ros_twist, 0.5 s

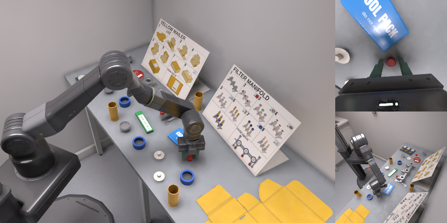R 398 -541 17, 0 0 -100, 51 -86 0, 44. Base. Camera -348 -769 1087, 64 29 -71, 41 -91 0

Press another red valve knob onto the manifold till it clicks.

twist: {linear: {x: 0.000, y: 0.000, z: 0.000}, angular: {x: 0.01, y: -0.01, z: 0.00}}
gripper: {position: 0.009}
cmd_vel: {linear: {x: 0.000, y: 0.000}, angular: {z: 0.000}}
